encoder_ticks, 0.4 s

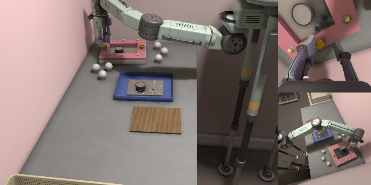R joints -14 100 88 60 -98 -97 155, 850 -179 87, 0 0 -100, 37 93 0, 40. Torso joints 580. Base. Camera 433 1373 860, 12 -81 -57, -99 -14 -2
1884,3188,3046,2732,938,944,3814,40,580,0,0,2048

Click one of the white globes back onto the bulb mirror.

1792,3214,3059,2813,902,958,3346,51,580,0,0,2048
